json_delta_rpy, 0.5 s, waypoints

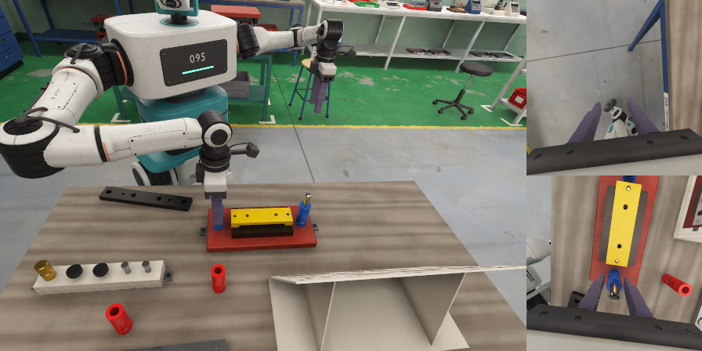R 413 -131 82, -1 0 -100, 81 -59 0, 45. L 270 420 177, 0 0 -100, 81 -59 0, 60. Base. Camera 826 -398 643, -53 54 -66, 67 74 7

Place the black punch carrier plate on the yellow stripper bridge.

{"right": {"position": {"x": -0.1, "y": 0.1, "z": 92.9}}, "left": {"position": {"x": 0.0, "y": 0.0, "z": 0.1}}, "base": {"forward": -0.2, "left": -0.1, "turn_left": 0.0}}
